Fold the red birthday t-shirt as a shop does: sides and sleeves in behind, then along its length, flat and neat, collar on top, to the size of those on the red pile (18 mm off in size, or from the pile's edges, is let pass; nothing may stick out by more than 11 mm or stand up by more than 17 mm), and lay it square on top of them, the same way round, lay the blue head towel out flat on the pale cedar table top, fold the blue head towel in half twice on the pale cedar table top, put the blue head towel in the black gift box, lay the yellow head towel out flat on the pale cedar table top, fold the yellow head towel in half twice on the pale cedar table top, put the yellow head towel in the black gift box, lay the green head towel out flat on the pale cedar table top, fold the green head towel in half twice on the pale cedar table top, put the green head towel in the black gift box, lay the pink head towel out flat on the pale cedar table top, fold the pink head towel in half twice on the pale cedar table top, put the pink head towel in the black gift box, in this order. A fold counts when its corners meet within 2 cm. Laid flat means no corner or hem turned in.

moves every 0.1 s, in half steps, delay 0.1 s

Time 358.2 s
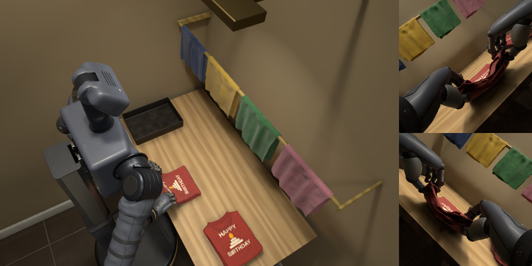C555 R478848394536584541556446562005t516539623i521559625m504559625r487554622l472556609e439777293 L461849426554584508417554488004t516461622i521442625m504442625r488447622l473445609e356789463

R526460514 L526462514
R526462514m500495498 L527460513
R527462513 L528460515
R529462514l501499500 L528462515
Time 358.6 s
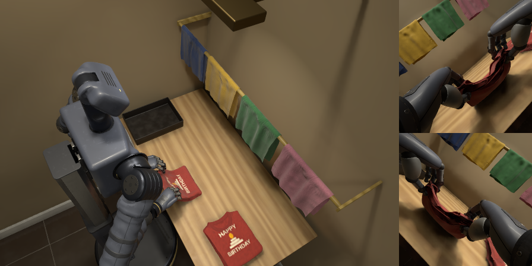C555 R484839398536584541556446562005t516539623i521559625m504559625r487554622l472556609e433775295 L467839429554584508417554488004t516461622i521442625m504442625r488447622l473445609e356789464

R528464515e464500521 L528462515
R528464515e467502524 L527462513
R526462514501500498500e487504514 L527464513501500498500
R527462513e520508496 L527464513
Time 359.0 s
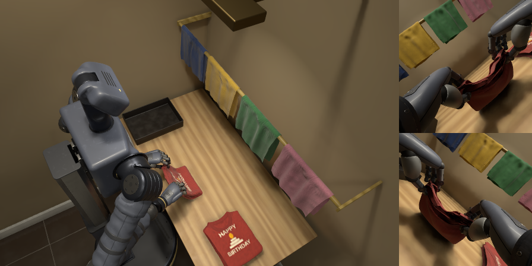C555 R490831401536584541556445562005t516539623i521559625m504559625r487554622l473555609e427775299 L473831432554584508417555488004t516461622i521442625m504442625r488447622l473445609e358790466

R529462514501500498500e545514484 L527464513
R529464514 L527464513501500498500
R529464514 L527464513
R527464513501500498500 L528462515
